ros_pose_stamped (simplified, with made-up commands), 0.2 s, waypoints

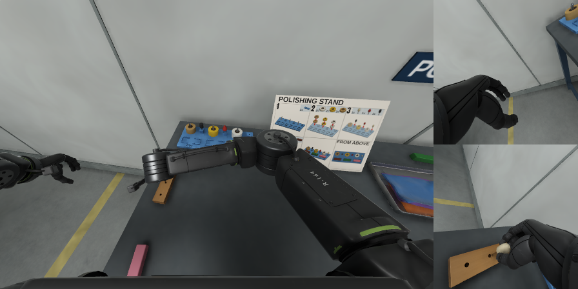R 405 205 79, 0 0 -100, 86 51 0, 12, tips 13 27 104, 20 52 105, 5 52 105, -8 35 47, -18 35 43. L 373 471 142, 0 0 -100, -95 -32 0, 35, tips 12 -15 104, 20 -63 105, 5 -63 105, -8 -34 56, -18 -33 50. Base. Head 0 48. Camera 131 3 558, 67 0 -74, 0 -100 0
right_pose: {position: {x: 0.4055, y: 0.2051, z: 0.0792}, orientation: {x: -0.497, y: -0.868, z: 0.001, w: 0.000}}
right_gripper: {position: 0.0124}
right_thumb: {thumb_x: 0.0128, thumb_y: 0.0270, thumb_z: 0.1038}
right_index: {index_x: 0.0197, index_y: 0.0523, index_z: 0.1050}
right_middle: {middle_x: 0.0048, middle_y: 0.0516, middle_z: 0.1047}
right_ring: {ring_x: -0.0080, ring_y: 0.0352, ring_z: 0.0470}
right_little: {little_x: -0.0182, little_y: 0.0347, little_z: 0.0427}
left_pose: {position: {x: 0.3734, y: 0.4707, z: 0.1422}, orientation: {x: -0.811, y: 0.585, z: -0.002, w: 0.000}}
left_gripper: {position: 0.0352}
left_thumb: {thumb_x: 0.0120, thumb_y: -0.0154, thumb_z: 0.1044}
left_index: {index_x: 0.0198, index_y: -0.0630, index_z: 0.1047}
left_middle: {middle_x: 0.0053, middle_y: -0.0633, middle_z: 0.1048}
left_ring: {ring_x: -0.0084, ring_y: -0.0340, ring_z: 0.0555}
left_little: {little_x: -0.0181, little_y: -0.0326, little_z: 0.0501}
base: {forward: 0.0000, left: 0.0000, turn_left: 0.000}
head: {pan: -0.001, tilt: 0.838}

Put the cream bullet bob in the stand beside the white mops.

right_pose: {position: {x: 0.4281, y: 0.1702, z: 0.1167}, orientation: {x: -0.502, y: -0.865, z: 0.002, w: 0.000}}
right_gripper: {position: 0.0000}
right_thumb: {thumb_x: 0.0137, thumb_y: 0.0399, thumb_z: 0.0996}
right_index: {index_x: 0.0190, index_y: 0.0443, index_z: 0.1023}
right_middle: {middle_x: 0.0052, middle_y: 0.0455, middle_z: 0.1019}
right_ring: {ring_x: -0.0082, ring_y: 0.0344, ring_z: 0.0477}
right_little: {little_x: -0.0180, little_y: 0.0347, little_z: 0.0427}
left_pose: {position: {x: 0.3724, y: 0.4716, z: 0.1422}, orientation: {x: -0.811, y: 0.585, z: -0.002, w: 0.000}}
left_thumb: {thumb_x: 0.0122, thumb_y: -0.0157, thumb_z: 0.1044}
left_index: {index_x: 0.0198, index_y: -0.0637, index_z: 0.1047}
left_middle: {middle_x: 0.0053, middle_y: -0.0630, middle_z: 0.1048}
left_ring: {ring_x: -0.0085, ring_y: -0.0341, ring_z: 0.0550}
left_little: {little_x: -0.0179, little_y: -0.0326, little_z: 0.0501}
base: {forward: 0.0000, left: 0.0006, turn_left: 0.000}
